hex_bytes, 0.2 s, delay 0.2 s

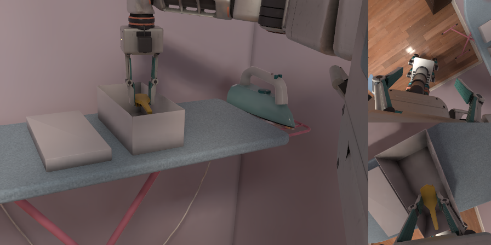R -98 302 976, 0 100 0, 96 0 27, 37. L -72 10 331, 0 100 0, 29 0 96, 144. Camera 1281, 1 35 94, 100 -4 0

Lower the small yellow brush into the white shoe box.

8017FC8EC7FF8107E5FE1800800800800800800000
